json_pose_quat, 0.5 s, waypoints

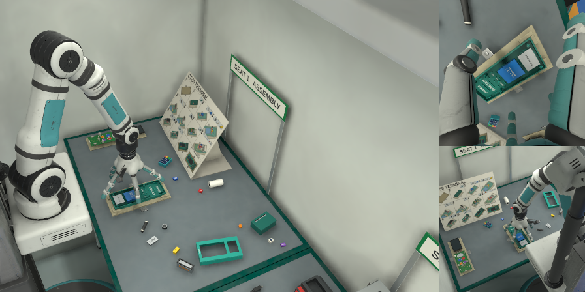R 357 141 80, 0 1 -100, 1 100 1, 158, tips 0 -89 147, 113 -37 129, 52 72 147, -52 72 147, -112 -36 129. Base. Camera 85 -924 1182, 40 66 -64, 88 -47 7
{"arm": {"position": [0.357, 0.141, 0.080], "rotation": [0.001, -0.003, -1.000, -0.003], "gripper": 0.158, "thumb": [0.000, -0.089, 0.147], "index": [0.113, -0.037, 0.129], "middle": [0.052, 0.072, 0.147], "ring": [-0.052, 0.072, 0.147], "little": [-0.112, -0.036, 0.129]}, "base": [0.000, 0.000, 0.000]}

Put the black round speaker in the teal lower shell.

{"arm": {"position": [0.358, 0.138, 0.079], "rotation": [0.001, -0.010, -1.000, -0.002], "gripper": 0.147, "thumb": [0.000, -0.079, 0.147], "index": [0.112, -0.037, 0.129], "middle": [0.048, 0.066, 0.147], "ring": [-0.047, 0.066, 0.147], "little": [-0.113, -0.036, 0.129]}}
